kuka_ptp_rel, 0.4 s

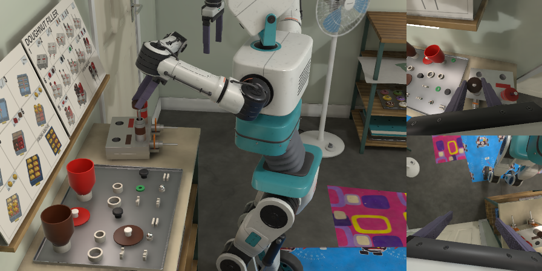R joints -13 130 25 109 -51 84 -150, 382 -336 298, 0 0 -100, 0 100 0, 128. L joints 113 14 -105 102 81 -96 -56, 504 102 219, 45 36 -82, 63 -78 0, 42. Torso joints 354. Base. Camera -351 1618 1128, 31 -79 -52, -93 -37 1

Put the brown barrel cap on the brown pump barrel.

L: PTP_REL {A1 -0.63, A2 -0.37, A3 -0.22, A4 -0.02, A5 -0.25, A6 0.20, A7 0.23}
L: GRIP(32.1)
